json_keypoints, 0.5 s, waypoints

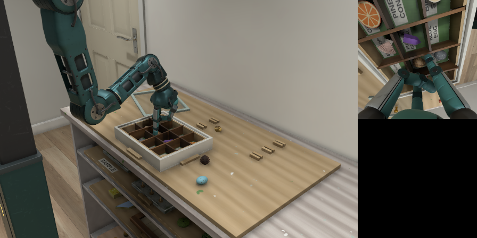R 402 31 81, -10 10 -99, -71 69 14, 49, tips 0 29 107, 25 14 164, -35 20 164. Base. Camera -257 -938 694, 54 71 -45, 79 -61 -1
{"arm": {"points": [413.6, 19.1, 199.6, 426.0, 7.0, 75.9, 377.3, 55.0, 85.6], "thumb": [0.0, 29.3, 106.6], "index": [24.8, 14.3, 163.8], "middle": [-35.0, 20.2, 164.3]}, "base": [0.0, 0.0, 0.000]}

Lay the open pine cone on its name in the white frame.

{"arm": {"points": [413.5, 19.8, 207.5, 427.5, 6.3, 83.4, 375.1, 57.7, 94.0], "thumb": [0.0, 29.3, 106.1], "index": [28.2, 16.1, 163.8], "middle": [-40.5, 23.2, 164.2]}}
